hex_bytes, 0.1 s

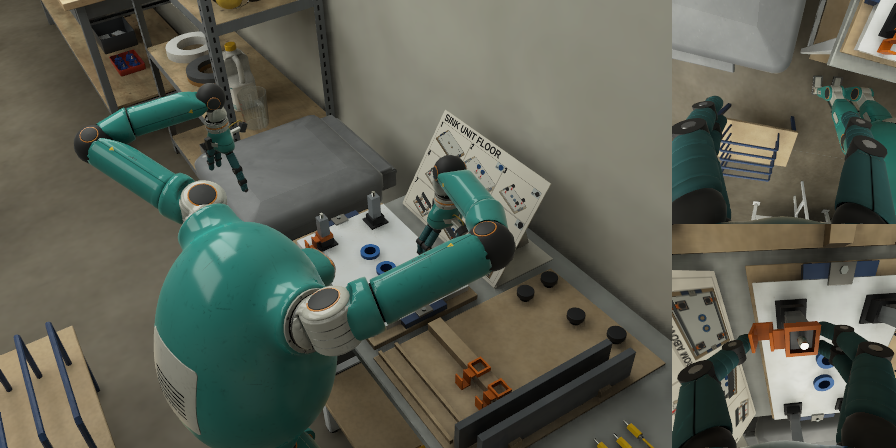R 150 1172 1278, -7 100 -3, -87 -8 -48, 69, tips 0 -43 145, 12 43 146, -12 43 146. L -389 1082 1540, 0 100 0, 63 0 -78, 126, tips 0 75 145, 12 -74 147, -12 -74 147. Base. Camera 2158, -6 64 77, 100 9 0

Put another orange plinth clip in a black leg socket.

8007FB84C80080080091B800800800800800800800800800800800800800800800000800800800800800800800800800800800800
